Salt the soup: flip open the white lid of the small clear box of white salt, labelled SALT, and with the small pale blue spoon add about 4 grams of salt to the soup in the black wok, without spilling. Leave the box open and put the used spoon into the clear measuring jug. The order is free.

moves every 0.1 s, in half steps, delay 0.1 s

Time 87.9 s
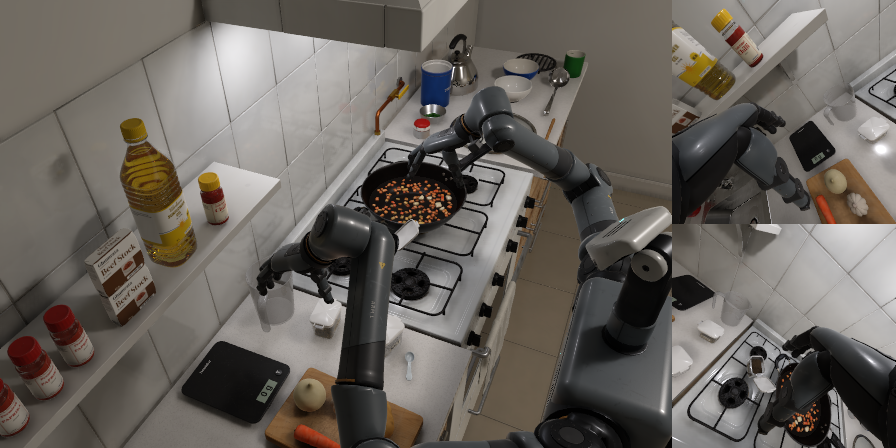C540 R545703522501600500411501545096t517487622i529606624m506607625r482607621e635714522 L470699435500600500589500455096t517513622i529394623m506393625r482393621e500697345

hold
Rm500498500
Rm500481499r501490501
Rm500456486r504458495
Ri500499500m500445464r505437468
Rm500459457r504449448
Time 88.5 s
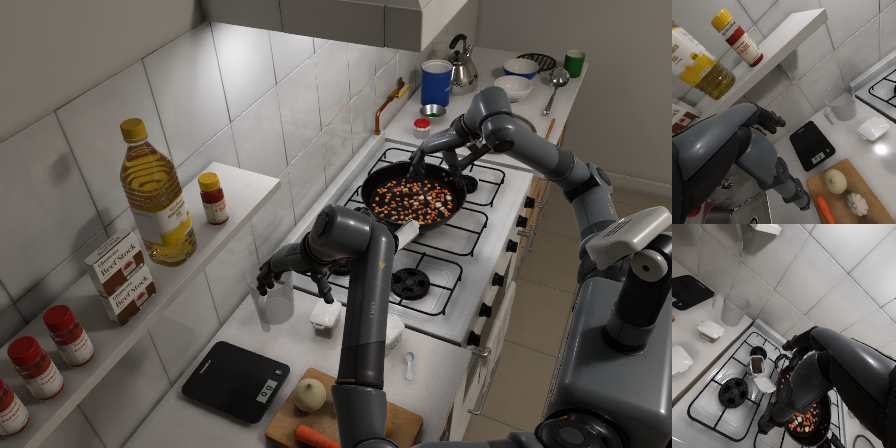C540 R545703522501600500411501545080t517487622i529605624m506562610r486563614e635714522 L470699435500600500589500455096t517513622i529394623m506393625r482393621e500697345

Rr501477454
hold
Rm500498494r500500492
Rm500500495 Lr500501500
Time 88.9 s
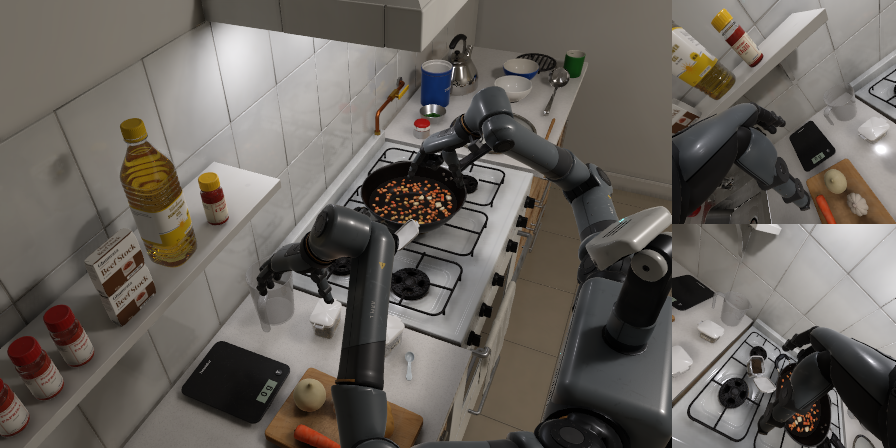C540 R545703522501600500411501545071t517487622i529605624m506544579r487540568e635714522 L470699435500600500589500455096t517513622i529394623m506393625r482393621e500697345

Rr500500499 L506512505502502498500t500496501i500504501m500505500r500505500
L515528512507504495500
L524550521511506491500i500504501m500505500r500505500
L531566528515508490500t500496501m500501500r500504500
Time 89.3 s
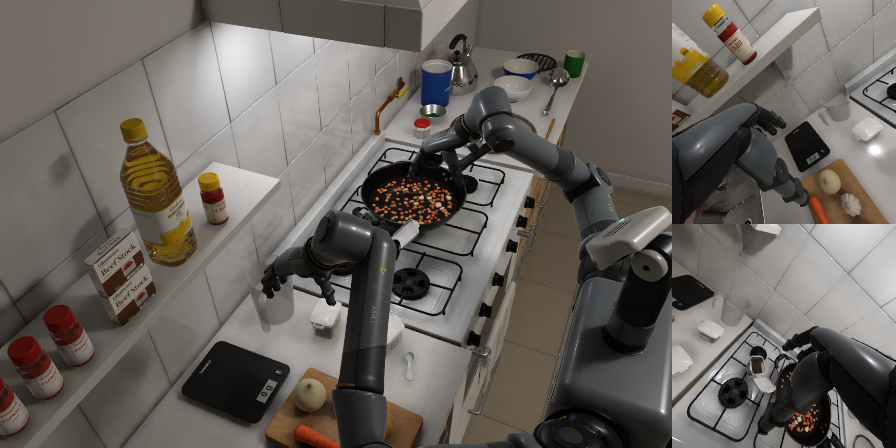C540 R545703522501600500411501545071t517487622i529605624m506544575r487540567e635714522 L472703437503600503588499453095t517509623i529398625m506397625r482398621e500699344

L537576532517508488500t500490502i500505501m500501500
L539578532517508488500t500497500i500503500m500503500
L539578532517508488500t500494501i500503501m500502500
L539578532519508488500t500490501i500505501m500504500
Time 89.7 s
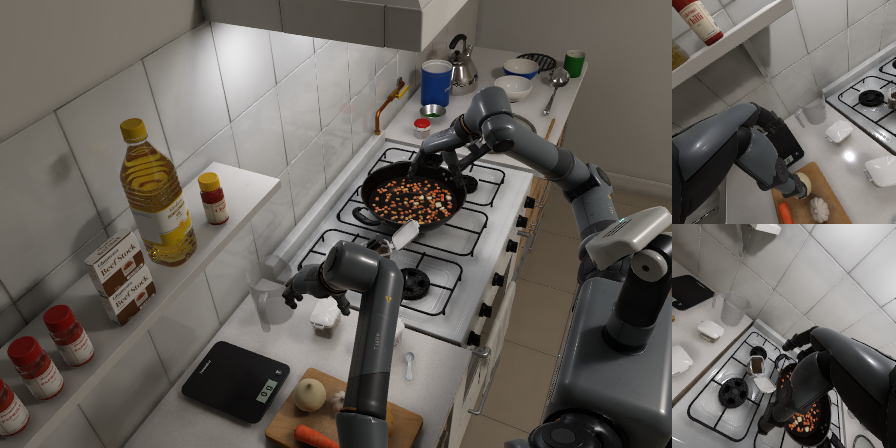C540 R545703522501600500411501545071t517487622i529605624m506544575r487540567e635714522 L482722445513598517585498447085t517503624i528402625m506400625r483401621e500713341

L537578532519508488500t500503500i500499500m500501500e508554485
L537578532517510488500i500498499e509554487
L537578532517510488500m500499500e509552491
L538580534518508486500
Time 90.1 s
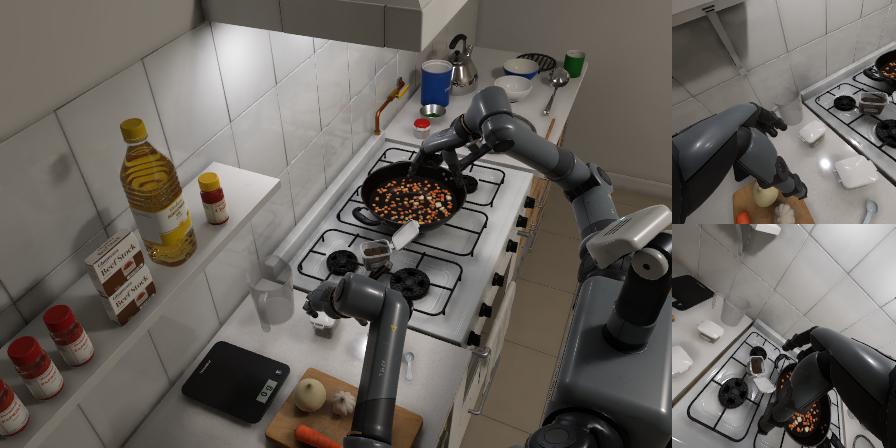C540 R545703522501600500411501545071t517487622i529605624m506544575r487540567e635714522 L489737452522594527581498442086t517504624i528402625m506402625r483401621e501722338

L536578534518508486500
L536576534519510488500
L539578532519508488500
L539580532517508488500
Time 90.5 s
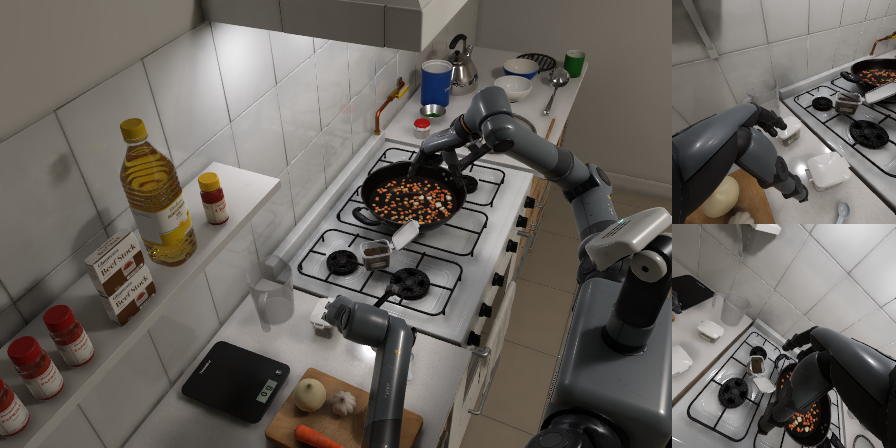C540 R545703522501600500411501545071t517487622i529605624m506544575r487540567e635714522 L498754460533586538577499436088t517506624i528401625m506401625r483401621e504735338

L533570530515508490500
L526554523513506491500
L517532514509504495500
L506514505
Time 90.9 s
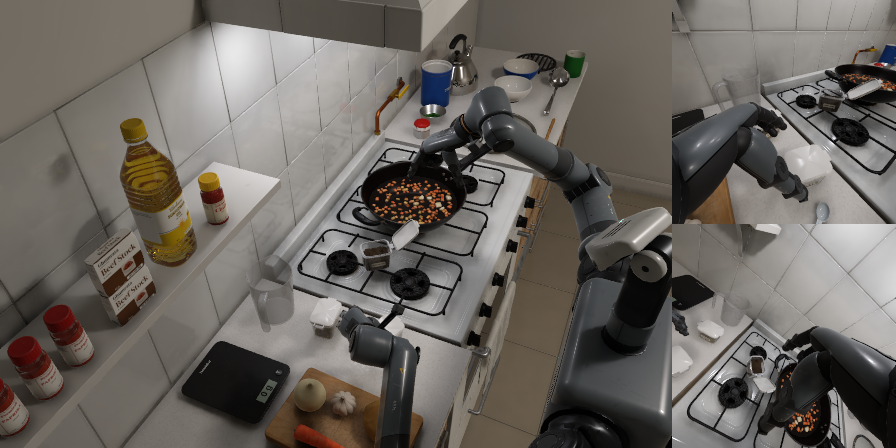C540 R545703522501600500411501545071t517487622i529605624m506544575r487540567e635714522 L505768466542579544573500432088t517506624i528401625m506401625r483401621e509748338

hold
hold
Rt500503501i499492501 L505512507t500498500i500503500m500503500r500503500
Rt500508502i499486502 L512528517t500497500i500502500m500501500r501506500
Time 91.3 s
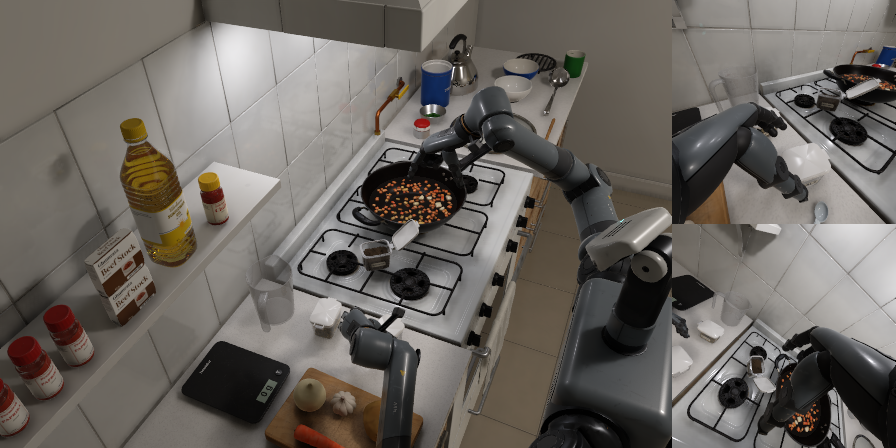C540 R545703522501600500411501545069t517488622i529603624m506544575r487540567e635714522 L506770467542579545573500431087t517505624i528402625m506402625r483402621e510749339

Rt500512501i499485497 L517540524t500485502i499508501m500505500
Rt500510501i499487493 L521546528500498500500t500498500i500503500
Rt500510497i499488486 L521546526t500499499i500503500m500505500r500502500
Rt500511492i499489488 L522542522
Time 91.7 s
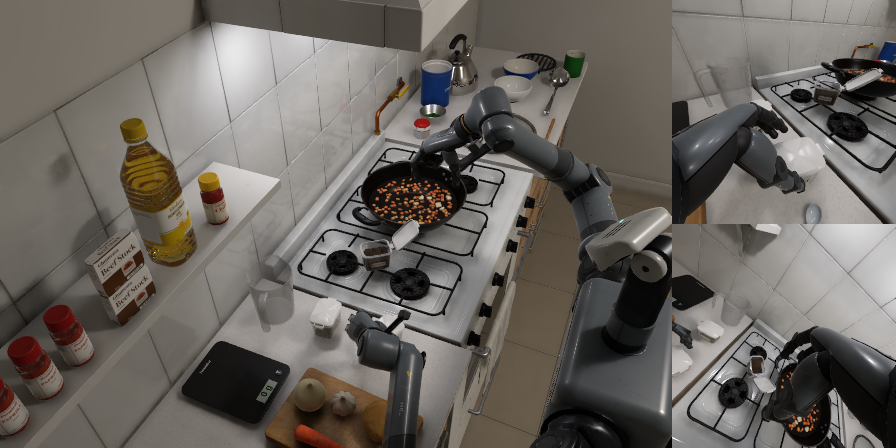C540 R545703522501600500411501545048t517499624i527585620m506544575r487540567e635714522 L510778472542579545573500432074t517498625i528408625m506406624r483407621e512754343

Rt500512486i499490492 L520538522t500500499
Rt500511487i499490497 L520536520t500490501i500506500m500504500
Rt500510491i499490499 L516530518t500499500i500501500m500499500e510512515
Rt500510496i499495499 L513522513t500493500i500502500m500503500r500505500
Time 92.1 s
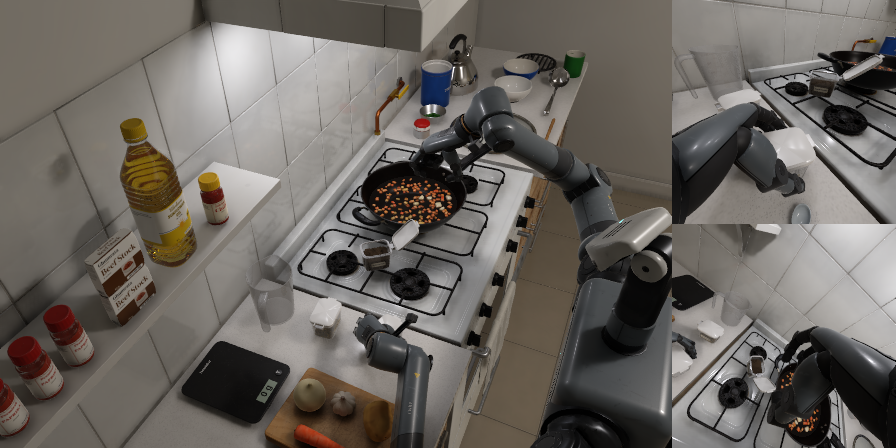C540 R545703522501600500411501545026t517515610i526571609m506544575r487540567e635714522 L514786476542579545573500432068t517495624i527411625m506410625r483408621e515759347

Rt500510499i499495500 L505512507t500502499r500502500
Rt500505500i500498500 Lt500496499i499507499m500509500r501507500
Rt501504498i500492497m500500498r500500498 Lt500492500i499510500m500512500r501510500
Rt500499500i500499500m500499500r500501500 Lt500489500i499511500m500512500r501512500
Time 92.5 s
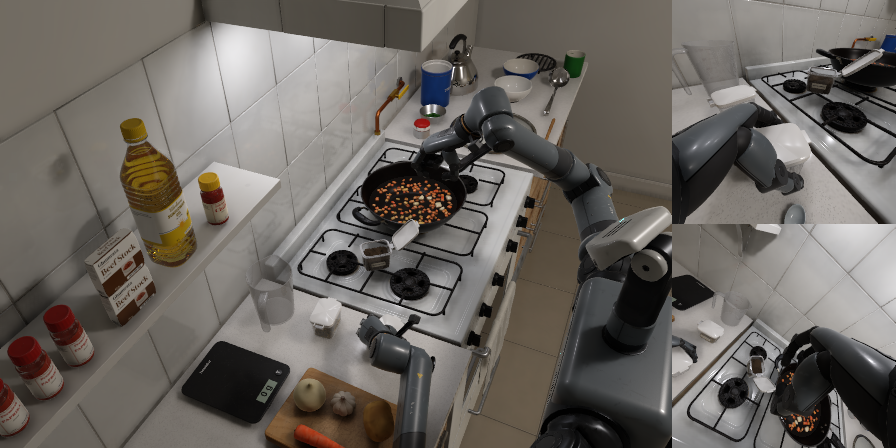C540 R545703522501600500411501545012t517525607i525564608m506544574r487540566e635714522 L515789478541579545573500432058t517491624i527417625m506417625r484416621e516760349

Rt500502500m500500501r500500501 Lt500493500i500503500m500501500r501506500
Rt500502501i500502502m500500501r500500501 Lt501480498i499508499m500503499
Rt501507498i500494497m500500498r500500499 Lt502466493i499515498m500507498r500504499
Rt500501500i500501500m500500499r500500499 Lt503462490i498520496m500512497r500505499
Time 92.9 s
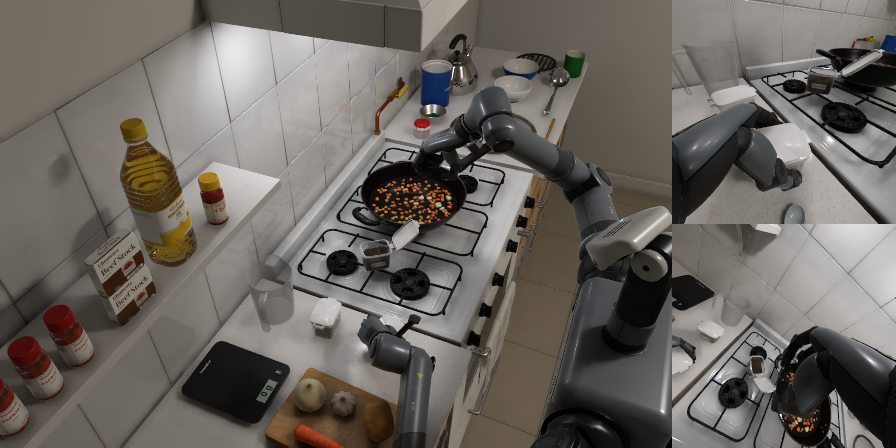C540 R545703522501600500411501545010t518527608i525564609m506544575r487540567e635714522 L515788478541579545573500432052t517487624i527420625m506418625r484419621e516760349

Rt499500500m500500501r500499500 Lt503463490i498521496m500513497
Rt499499501i500504502m500500501r500500501 Lt503463490
Lt503462489i498522495m500514497
Lm500515497
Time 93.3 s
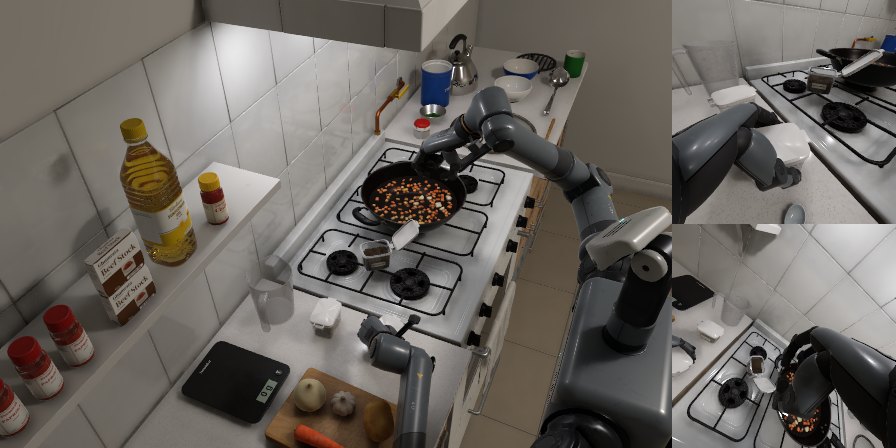C540 R545703522501600500411501545009t517528607i526564609m506544575r487540567e635714522 L515789478541579545573500432050t517486624i527420625m506418625r484419621e516760349

hold
L500498500
L500494500489498509500
L502488502476498521500
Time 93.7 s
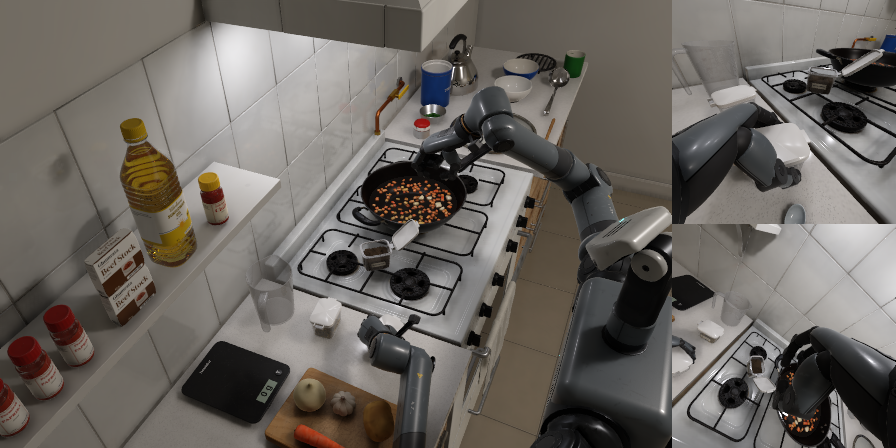C540 R545703522501600500411501545009t517529608i526564609m506544575r487540567e635714522 L515789478541580544574500432050t517486624i527421624m506419625r484419621e516760349

L501482506460498536500t503463490i498521496r500505500
L501478508451498547500
L501480510444500552500t503464491
L499484510442502554500t503465491i498520496m500514497e486428611
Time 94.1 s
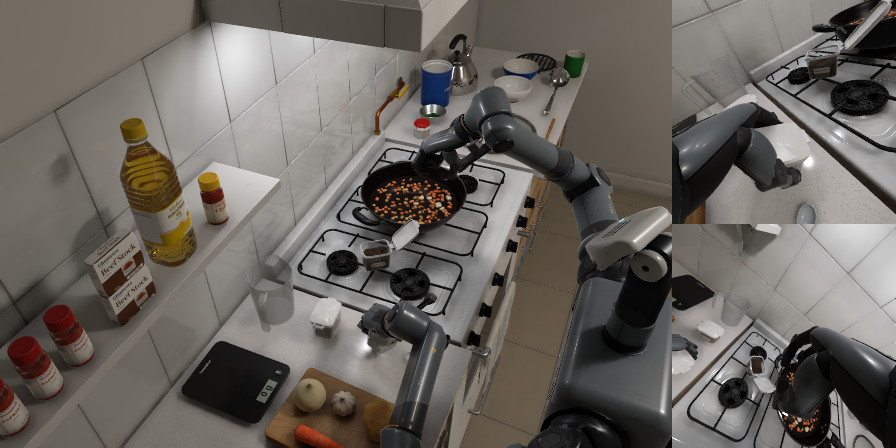C540 R545703522501600500411501545009t517529608i526564609m506544575r487540567e635714522 L514785478514598517575501433050t517486624i527421625m506419625r484419621e511753361

L499486510440504556500e501428615
L499490508439504558500e520436615
L499492508439504558500e536444611
L499494508439504558500e551456602
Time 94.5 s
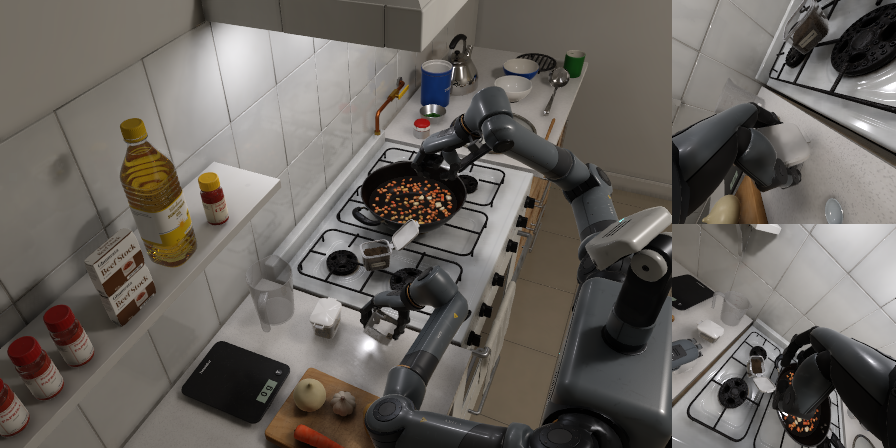C540 R545703522501600500411501545009t517529608i526564609m506544575r487540567e635714522 L512783478467589468572501431050t517486624i527421625m506419625r484419621e514735391

L499498508440504556500e564466596
L499500506442504554500e569464586
L498498504453504545500e563468569
R498502496 L496498502466502533500
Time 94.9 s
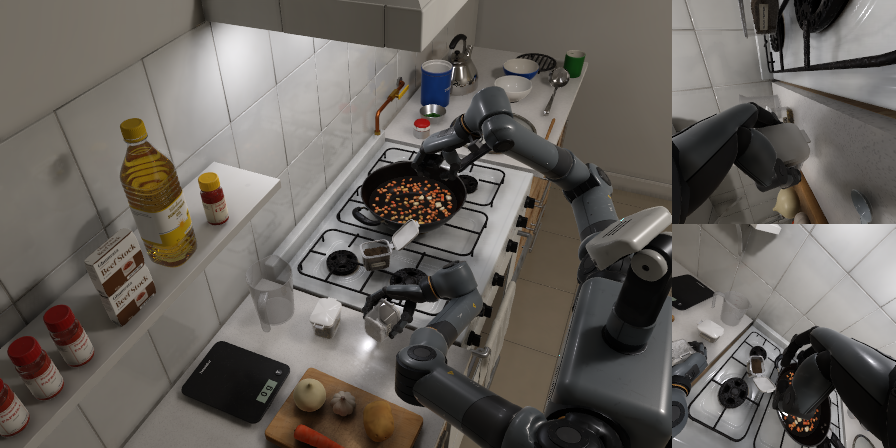C540 R545703522501600500411501545009t517529608i526564609m506544575r487540567e635714522 L511781479440553441570500429050t517486624i527421625m506419625r484419621e525729406

R493520489493500505500e517502496 L496498500482502518500
R486542480485500508500e525522495 L498500498496502504500
R479566472474502513500e515556494 L500498498513498487500
R473584467470502517500 L498500498531496475500e460482478
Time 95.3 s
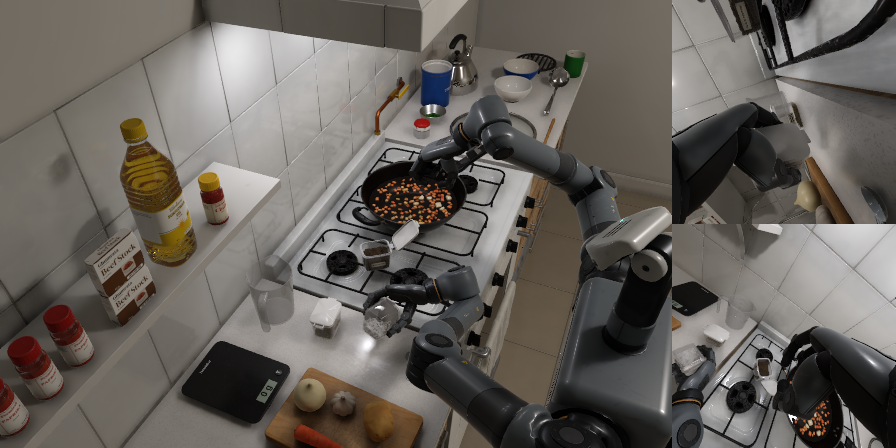C540 R543709519496600492411500545009t517529608i526564609m506544575r487540567e638716521 L510780479434541437570500428050t517486624i527421625m506419625r484419621e532728412

R471594467468502517500 L494502497546492465500e442476459
R472594465468502517500 L494500495555490456500
R472594461468504519500 L495500491560490450500
R472592461468504519500 L493502489562490450500
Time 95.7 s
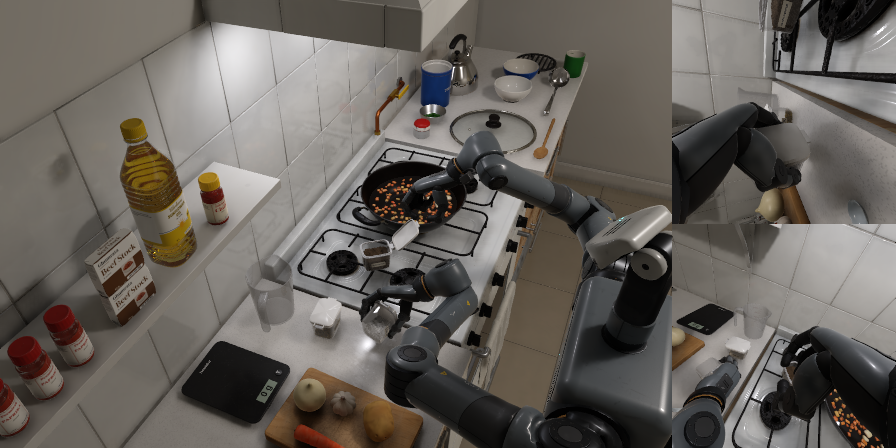C540 R536729510483593468412500547009t517529608i526564609m506544575r487540567e641735517 L510782479455577455574504433050t517486624i527421625m506419625r484419621e520725403

R472594461468502517500 L493502491562488452500
R472596463468502517500 L493504491560488452500
R472596465468502517500 L493508491560490452500
R474596465468502517500 L491510491557492454500
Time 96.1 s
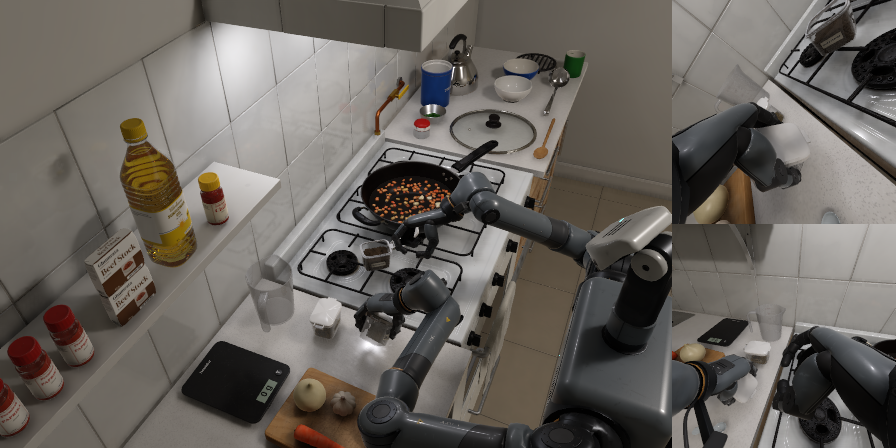C540 R529752500469577444413500549009t517529608i526564609m506544575r487540567e646757504 L510784478496600500582503443050t517486624i527421625m506419625r484419621e507737376

R476596463472502515500 L493512491555492458500
R478594465476502514500 L495512491550494463500
R483590474485502508500 L497514494544496469500
R486586480493502505500 L496514496539498474500e519540438
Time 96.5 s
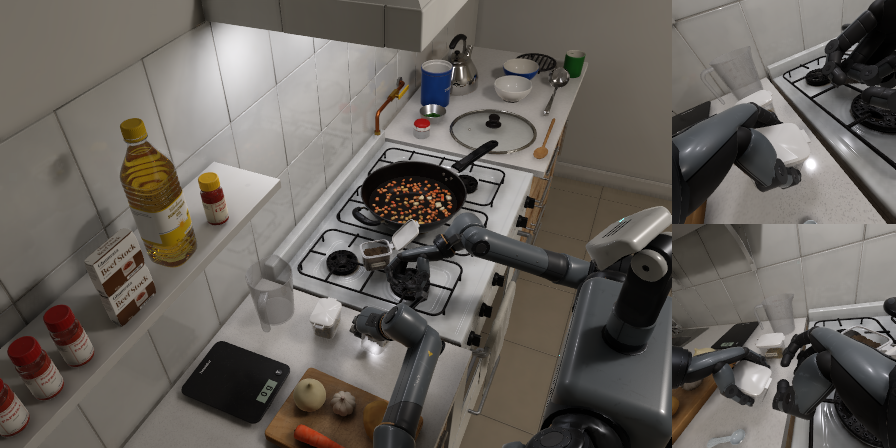C540 R524769493462563433413500549009t517529608i526564609m506544575r487540567e648767495 L509786478521592533585500447050t517486624i527421625m506419625r484419621e508747360

R492570485 L498514496532500481500
R495552489 L498510496524500486500
R497528494 L498504498513500491500
hold
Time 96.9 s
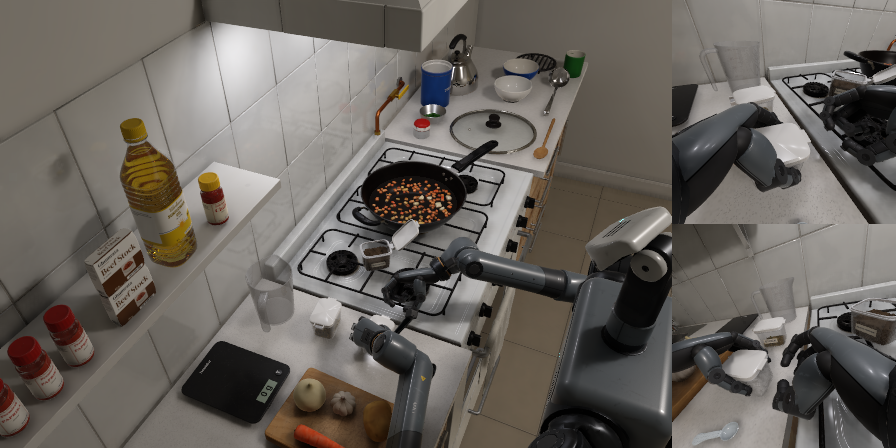C540 R522783490460562432413500550009t517529608i526564609m506544575r487540567e649772488 L509788478533579552585500447050t517486624i527421625m506419625r484419621e513755349

hold
hold
L502500500
hold
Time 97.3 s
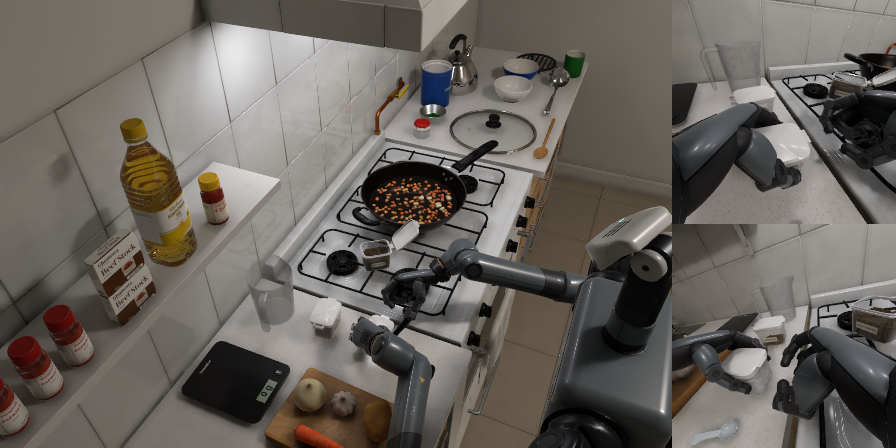C540 R522783490460562432413500550009t517529608i526564609m506544575r487540567e649772488 L509788478533579552585500447050t517486624i527421625m506419625r484419621e513755349

hold
hold
hold
hold
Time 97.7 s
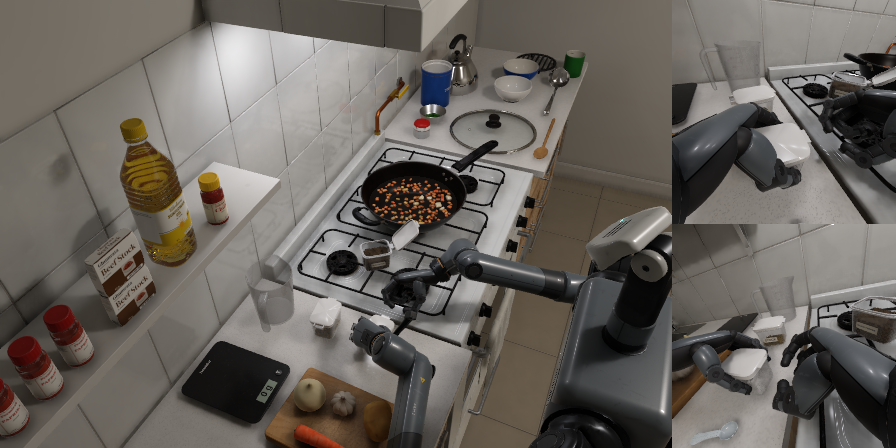C540 R522783490460562432413500550009t517529608i526564609m506544575r487540567e649772488 L509788478533579552585500447050t517486624i527421625m506419625r484419621e513755349

hold
hold
hold
hold
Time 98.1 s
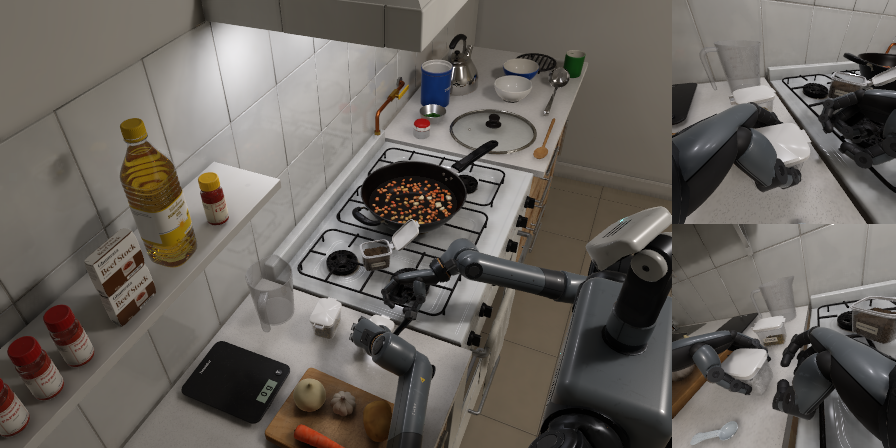C540 R522783490460562432413500550009t517529608i526564609m506544575r487540567e648772488 L509788478533579552585500447050t517486624i527421625m506419625r484419621e513755349

hold
R497506492 L500502500
R490514481 L500506500
R485520472 L500508500
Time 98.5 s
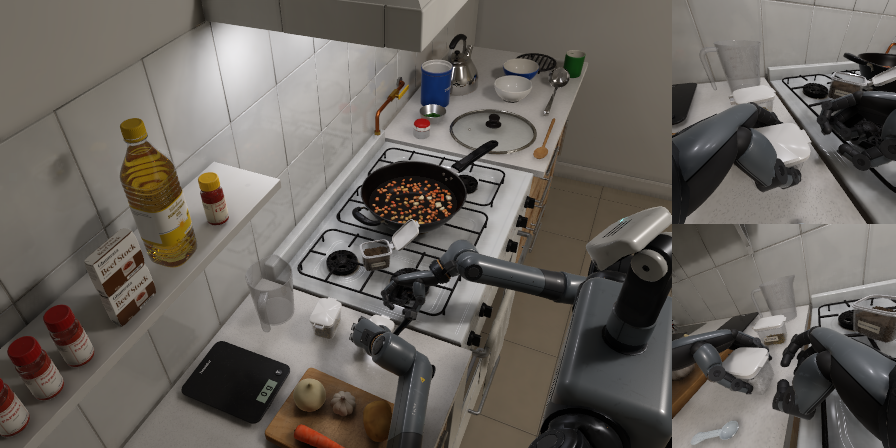C540 R521784489460562432413500550009t517529608i526564609m506544575r487540567e648772488 L509789478533579552585500447050t517486624i527421625m506419625r484419621e513756349

R482524466 L500510500
R481518468 L498512500
R483506474 L498514500
R486494484498500500500
